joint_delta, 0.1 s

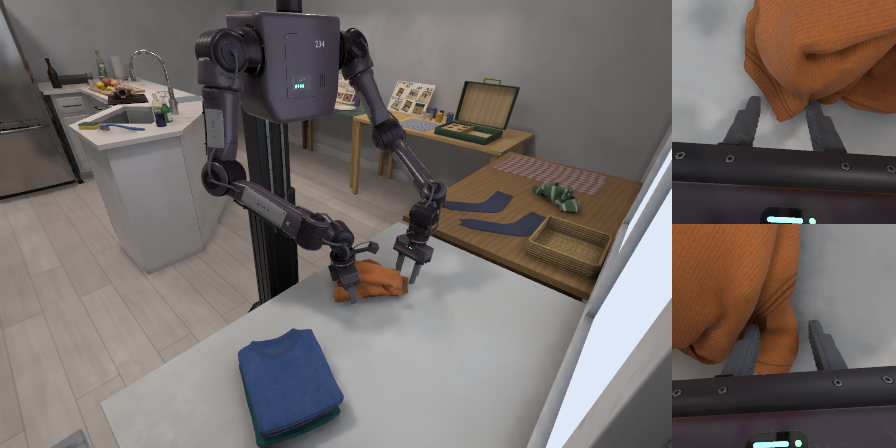R joints 5 14 -23 77 -44 -57 5, 429 -108 28, 10 18 -98, 87 -50 0, 48. L joints 29 10 -35 48 -55 -47 -14, 491 79 23, -1 -21 -98, -100 3 1, 46. Torso joints 915. Base. Camera 901 -661 691, -60 62 -51, 71 71 2

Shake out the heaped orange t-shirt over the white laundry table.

R507500484479523516489500 L505493491476521513483500 B500500500
